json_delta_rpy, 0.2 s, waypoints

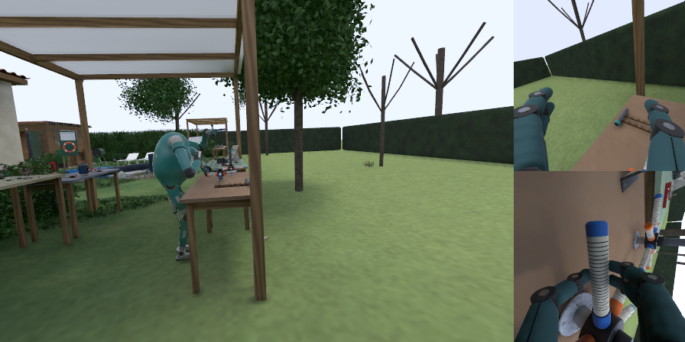R 313 24 838, 50 59 -63, 40 49 78, 20, tips 0 -19 144, 12 18 146, -12 18 146. L 449 19 1262, 54 -84 -7, -82 -51 -25, 126, tips 0 75 145, 12 -74 147, -12 -74 147. Base. Camera 114 -2588 1172, 26 96 -13, 96 -27 -4

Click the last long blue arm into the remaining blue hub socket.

{"right": {"position": {"x": -4.7, "y": 0.8, "z": 2.0}, "rotation": {"roll": 0.2, "pitch": 0.1, "yaw": 0.1}, "grip": 0.18, "thumb": {"thumb_x": 0.0, "thumb_y": -2.5, "thumb_z": 0.2}, "index": {"index_x": 0.0, "index_y": 1.9, "index_z": 0.1}, "middle": {"middle_x": 0.0, "middle_y": 2.0, "middle_z": 0.1}}, "left": {"position": {"x": -1.0, "y": 1.1, "z": 0.7}}}
